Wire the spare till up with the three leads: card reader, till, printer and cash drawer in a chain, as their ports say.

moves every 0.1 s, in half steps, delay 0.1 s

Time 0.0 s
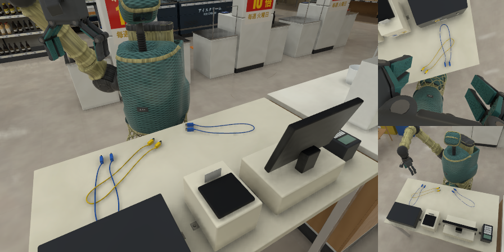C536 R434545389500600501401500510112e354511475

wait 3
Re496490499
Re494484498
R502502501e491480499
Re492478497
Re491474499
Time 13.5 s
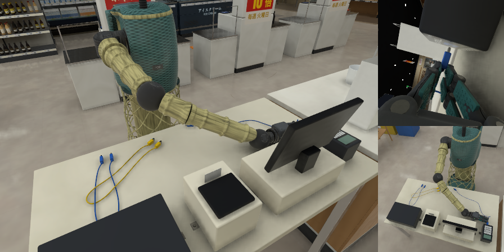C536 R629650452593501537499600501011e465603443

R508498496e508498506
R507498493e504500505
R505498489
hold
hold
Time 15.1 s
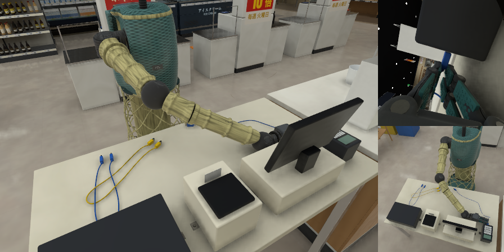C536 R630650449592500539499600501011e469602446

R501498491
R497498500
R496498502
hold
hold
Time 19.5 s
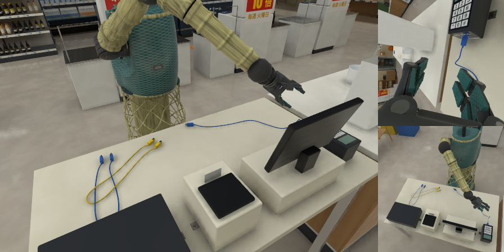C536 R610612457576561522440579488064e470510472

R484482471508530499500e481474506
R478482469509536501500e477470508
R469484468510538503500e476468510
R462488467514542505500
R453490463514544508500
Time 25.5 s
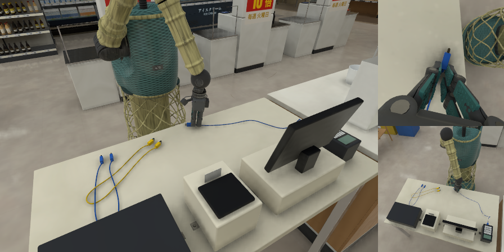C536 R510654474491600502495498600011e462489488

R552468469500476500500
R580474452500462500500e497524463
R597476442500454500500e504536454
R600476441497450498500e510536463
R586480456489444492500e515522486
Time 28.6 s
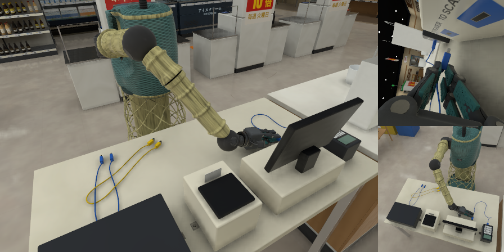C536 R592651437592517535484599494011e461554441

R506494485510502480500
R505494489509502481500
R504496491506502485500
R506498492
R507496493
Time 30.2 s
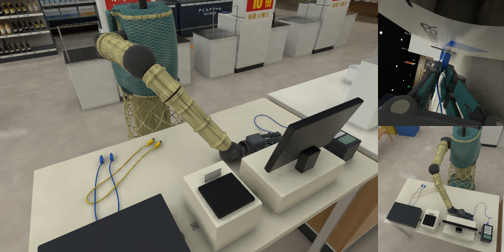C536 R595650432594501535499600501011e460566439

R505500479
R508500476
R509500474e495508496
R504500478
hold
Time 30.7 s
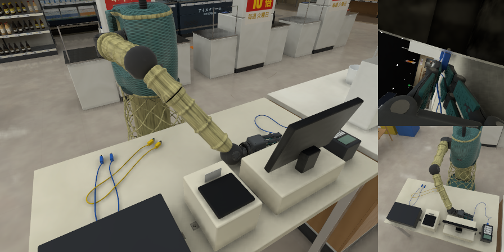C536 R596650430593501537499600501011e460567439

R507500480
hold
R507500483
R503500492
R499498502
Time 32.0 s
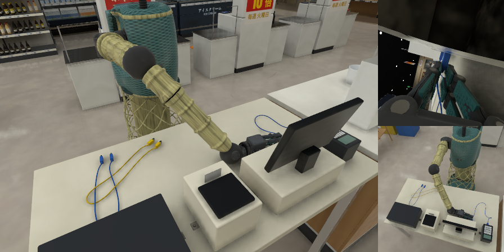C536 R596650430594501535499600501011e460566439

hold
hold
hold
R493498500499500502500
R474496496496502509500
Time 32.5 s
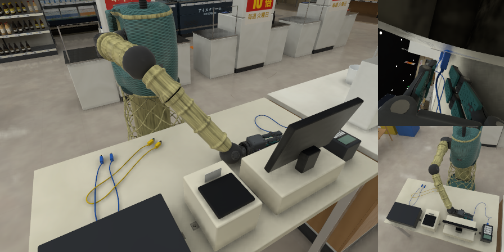C536 R595650430594501535499600501029e459565438

R458492494491500523500e474430498
R455484497485498541500e489388519
R458474499480498555500e509352549
R461460509477500562500e518338570
R455452511477504562500e518342585
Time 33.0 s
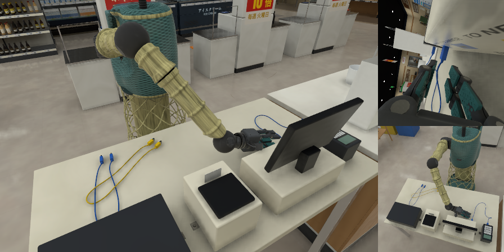C536 R585646430587536533466593489029e457535446

R426462503485518548500e487366565
R399478493492530531504e448394534
R391490487495534516500e415432498
R397494485499532509500e394464470
R411498487501528506500e395484464
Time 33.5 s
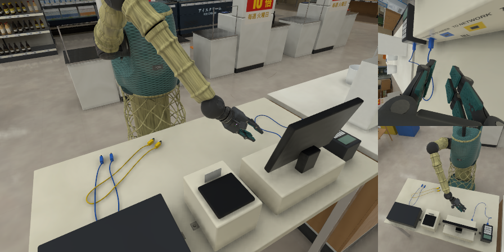C536 R561639429576564510436577493033e440511450

R424500489499524504500e417488474
R434502496501520506500e474464516
R436502496501520506504e526438556
R424500492501528506500e549426582
R399500486500538507506e557422596
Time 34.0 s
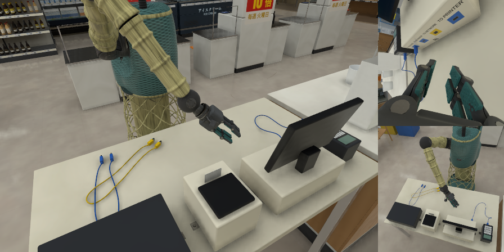C536 R541639426574567494433574508037e435499458

R381498480500546510500e558428601
R376500479502550511500e557440598
R378502481503554512500e559454592
R378502481506556512505e558464587
R377504482509560514500e553474580
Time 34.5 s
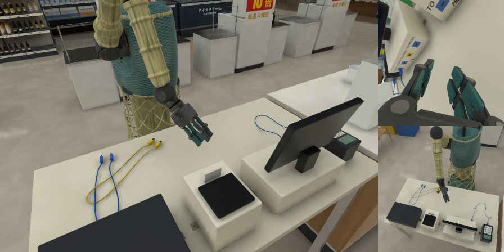C536 R508638421558574465438568539043e449484482

R380504482511564515500e547482571
R416502486509548511500e522488538
R466502495e488492499
Re468496479
R501500498e460496473
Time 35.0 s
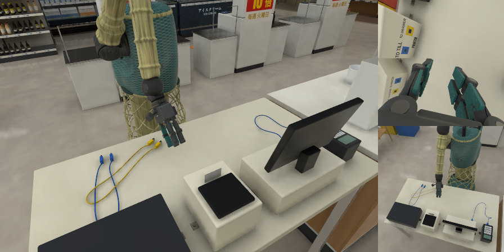C536 R487639418536580452452559565045e449481487

Re458496472
Re458498469
Re456500468
Re455502470
R500500500500502500503e457504471
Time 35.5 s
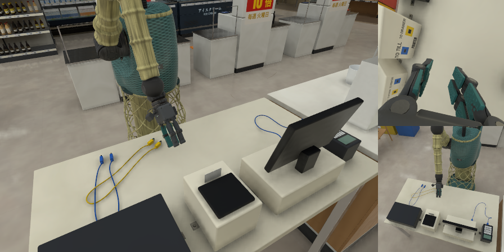C536 R487639418535581452452559565045e438481479

R468500496505522504500e490496500
R421504490511548508506e541486542
R398504488517562510500e573490566
R399504486520566510500e588500569
R431502489515548506500e569506548
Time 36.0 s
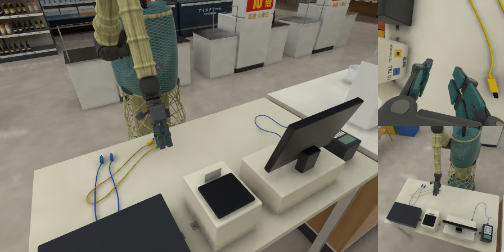C536 R470640416514587452475550583047e446479488

R472500494506522502500
hold
Re500500500
hold
Re489498495
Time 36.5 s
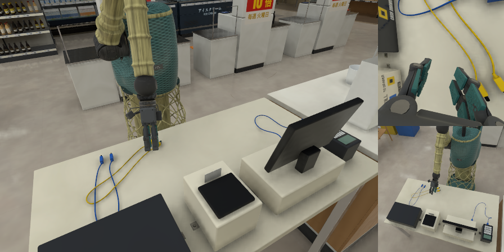C536 R464640415505589455488546588051e449479490

Re484498491
Re483498490
hold
Re483498490
Re476498485
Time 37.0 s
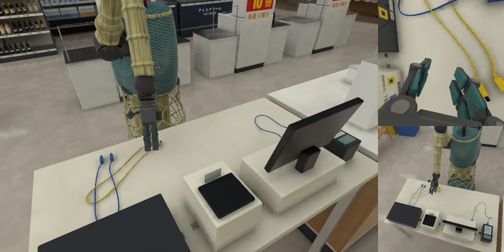C536 R464640415505589455488546588051e445479488

Re476498485
Re475498484
Re473498483
Re470498480
Re464500479
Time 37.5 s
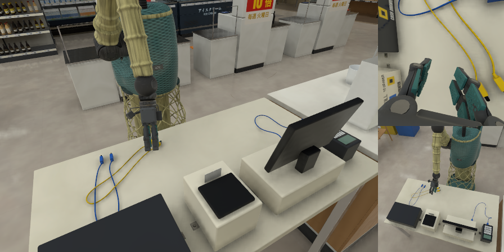C536 R464640415505589455488546588051e438478483

Re460500476
Re457502474
Re451502469
Re445506467
Re441508465
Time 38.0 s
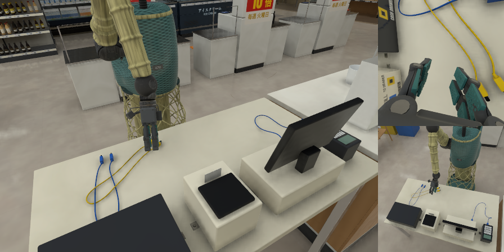C536 R464640415505589455488546588051e426479475

Re440510464
R500498500e435514463
R497498500500502500503e437516464
R466502495507524500500e463506483
R435504490517550500500e479500495
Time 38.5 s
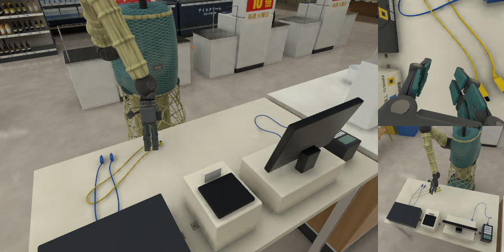C536 R463640415503589455491545589054e411482467

R422504488521562498500e458506487
R421506490522566496504e425518470
R421508490524568495500e405528463
R427508492523566492500e401532465
R434506492521566488503e400532472
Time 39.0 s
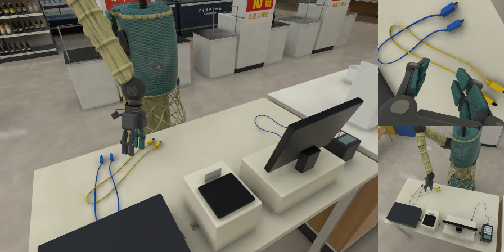C536 R442642412486597478546525585058e391487460

R437504491521566485505e399532479
R440506491519566484500
R445506490515562483500
R459504492511550485500
R471504496507536487500
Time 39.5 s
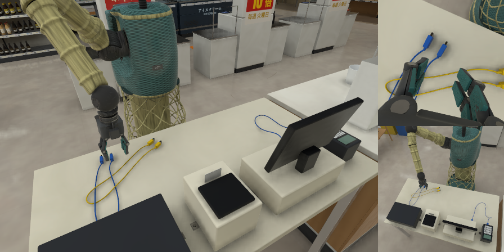C536 R426644409496600502589503546063e366495457

R484502498503520492500
hold
hold
hold
R498512503503500502481
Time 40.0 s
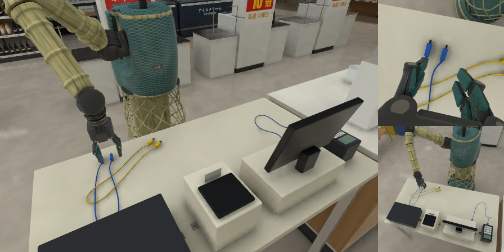C536 R423644409501600504594498534063e361496457

R495528504508500503467
R495538504508500503500
R496540505506500502500
R498536506e519516481
R499526504500500500488e519508487
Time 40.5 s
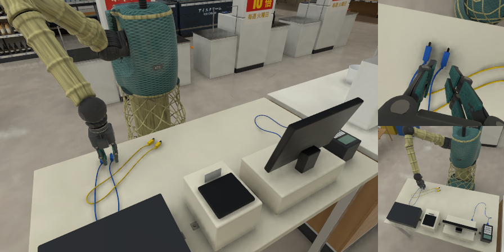C536 R422653410499600510594498534030e364502451

R502514504e510504493
R503504502e504502498
Re503502500
hold
R502498501500500500482
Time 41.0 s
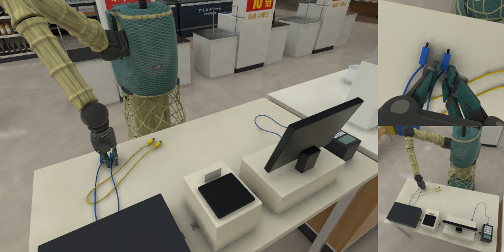C536 R422655410499600510594498534018e366502451

hold
hold
hold
hold
hold
R503476500
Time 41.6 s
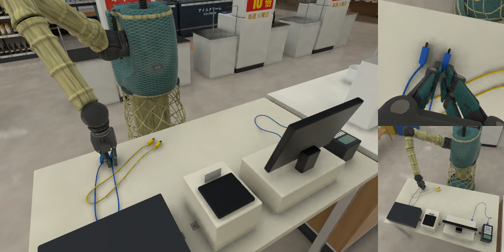C536 R422655410499600510594498534011e365502451

R508452499496494499500
R534452490486474495500
R563470481475456490500
R583486474471444486500
R589496476467440484500
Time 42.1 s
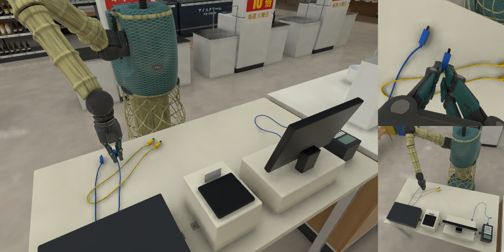C536 R434646406505600494580500560011e367497454

R593498481467438481500e539494494
R596498483468438479500e544494495
R597496486470440480500
R589496490471446482500
R567496497478460486500
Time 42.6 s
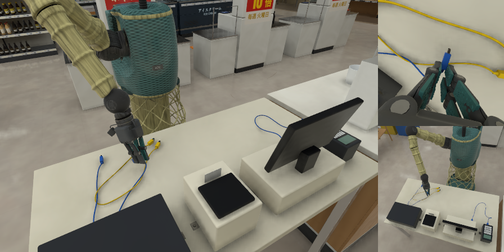C536 R459646402530592476537512592011e381495453

R544498500484474491500e566482508
R534498500490480493500e524500498
R530500500492480494500e470526480
R528498498490482493500e440540471
R536496499489478492500e429552465
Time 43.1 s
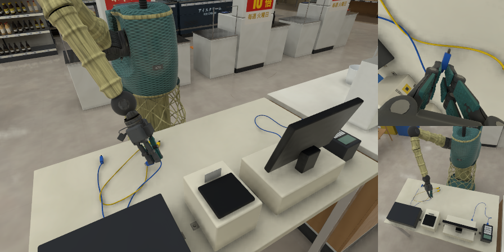C536 R469645402541587473519521596011e384497451

R559494501482466487500e415578453
R575494502475456484500
R578494502473454483500
R578494505474454481500
R579492510474456481500
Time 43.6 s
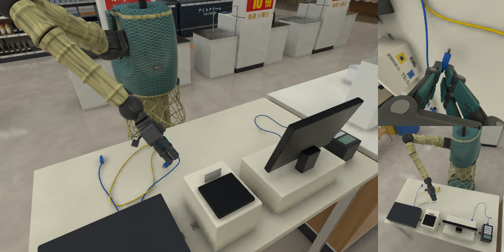C536 R488644403562575476486540590011e367519439

R576492511474456481500
R572494513472456480500
R573496516472456480500
R573496516471456479500
R573498518472454477500
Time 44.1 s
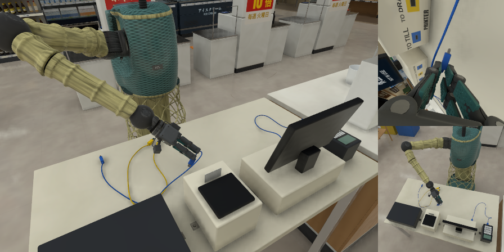C536 R508643406580558489462565566011e364542430

R572500520470454476500
R572500523469454475500
R574502524467454474500
R573504526466452473500
R573506526465450470500
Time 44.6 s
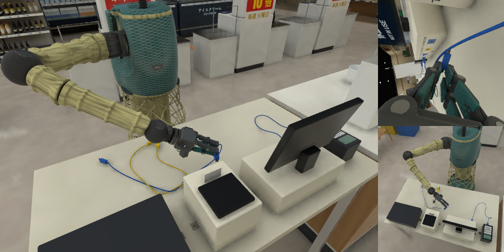C536 R528643412591539513459588524011e369568423

R570512523464450469500
R564528517467456471500
R555538506476466475500
R538534488488482486500
R520526480
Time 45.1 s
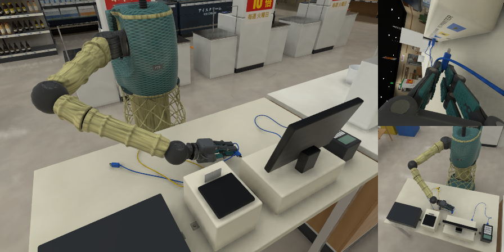C536 R543650414590524537478597489011e384591421

R508512489
R504502498
hold
hold
R504496495505500489500
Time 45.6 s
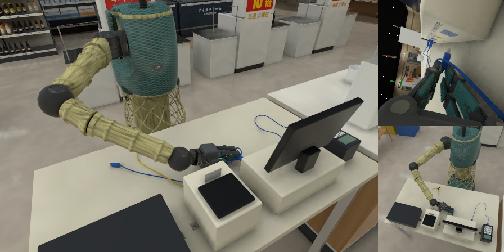C536 R544652413590524537478597489011e385593421

R505494489510500480500
R503498485511500478500
R503496485510502480500
R505496489509502481500
R506496492508500486500
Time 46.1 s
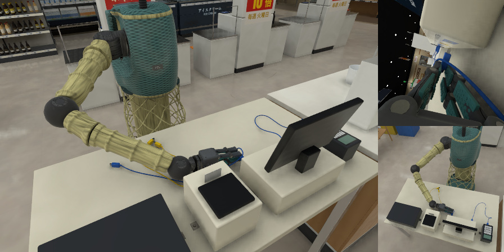C536 R546650409592505538495600498011e385608423

R505498494506500492500
R506500495
R506500495
R509500494
R509500491
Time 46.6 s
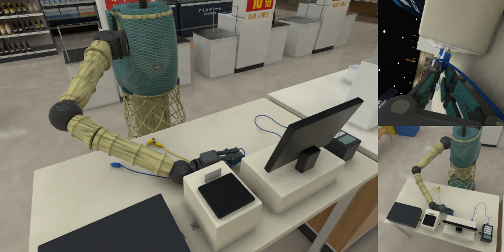C536 R547650407593501538498600500011e387611424

R506500492
R505500494
hold
hold
R503500492500502497500
R504500488500504497500
